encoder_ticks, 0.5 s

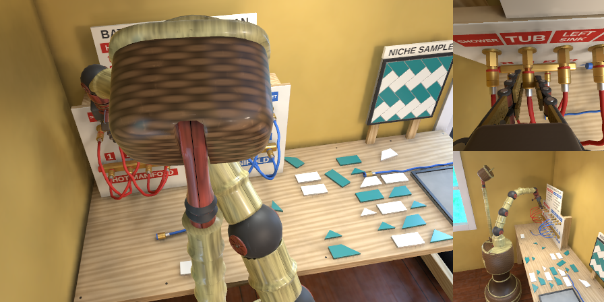R joints -24 28 4 66 -15 65 40, 752 257 344, 38 -8 -92, -21 -98 0, 22. Torso joints 176. Base. Camera -318 268 1057, 73 -27 -62, -37 -93 -3
1773,2363,2090,2797,1881,2784,2507,22,176,0,0,2048

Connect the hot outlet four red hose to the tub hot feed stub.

1782,2390,2083,2765,1884,2788,2495,0,176,0,0,2048
